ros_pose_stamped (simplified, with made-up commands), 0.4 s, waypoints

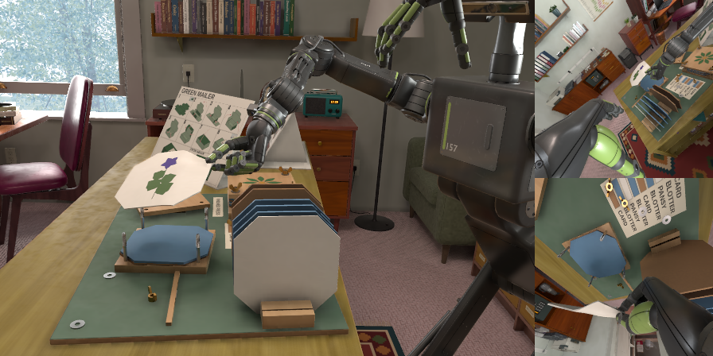R 669 -138 230, 99 12 -10, -12 21 -97, 0, tips 15 41 124, 17 52 126, 6 45 63, -10 43 56, -22 42 51. L 461 203 460, 0 0 -100, -83 56 0, 96, tips 15 12 123, 21 -106 124, 4 -106 125, -13 -107 122, -28 -104 102. Base. Camera 998 764 508, -43 -85 -31, -90 44 2
right_pose: {position: {x: 0.6695, y: -0.1377, z: 0.2297}, orientation: {x: -0.496, y: 0.550, z: -0.384, w: 0.551}}
right_gripper: {position: 0.0000}
right_thumb: {thumb_x: 0.0145, thumb_y: 0.0408, thumb_z: 0.1241}
right_index: {index_x: 0.0166, index_y: 0.0517, index_z: 0.1256}
right_middle: {middle_x: 0.0064, middle_y: 0.0448, middle_z: 0.0626}
right_ring: {ring_x: -0.0099, ring_y: 0.0431, ring_z: 0.0561}
right_little: {little_x: -0.0218, little_y: 0.0417, little_z: 0.0507}
left_pose: {position: {x: 0.4608, y: 0.2027, z: 0.4596}, orientation: {x: 0.467, y: -0.884, z: -0.001, w: 0.000}}
left_gripper: {position: 0.0960}
left_thumb: {thumb_x: 0.0150, thumb_y: 0.0120, thumb_z: 0.1231}
left_index: {index_x: 0.0211, index_y: -0.1056, index_z: 0.1242}
left_middle: {middle_x: 0.0040, middle_y: -0.1062, middle_z: 0.1253}
left_ring: {ring_x: -0.0125, ring_y: -0.1069, ring_z: 0.1215}
left_little: {little_x: -0.0281, little_y: -0.1044, little_z: 0.1022}
base: {forward: 0.0000, left: 0.0000, turn_left: 0.000}

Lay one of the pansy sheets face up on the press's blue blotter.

right_pose: {position: {x: 0.6565, y: -0.1859, z: 0.2164}, orientation: {x: -0.616, y: 0.437, z: -0.418, w: 0.505}}
right_thumb: {thumb_x: 0.0205, thumb_y: 0.0638, thumb_z: 0.1141}
right_index: {index_x: 0.0216, index_y: 0.0271, index_z: 0.1138}
right_middle: {middle_x: 0.0064, middle_y: 0.0449, middle_z: 0.0626}
right_ring: {ring_x: -0.0101, ring_y: 0.0425, ring_z: 0.0559}
right_little: {little_x: -0.0211, little_y: 0.0408, little_z: 0.0512}
